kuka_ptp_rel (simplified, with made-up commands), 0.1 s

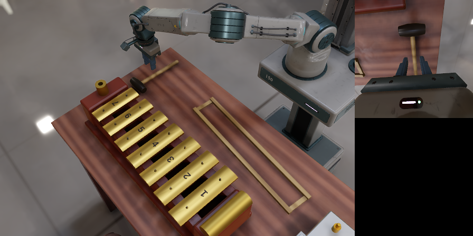R joints 11 62 -61 83 -124 -68 -81, 480 -423 936, 1 0 -100, 1 -100 0, 32. Torso joints 558. Camera 1000 479 1970, -34 -49 -81, -76 64 -7

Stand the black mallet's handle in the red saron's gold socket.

; hold
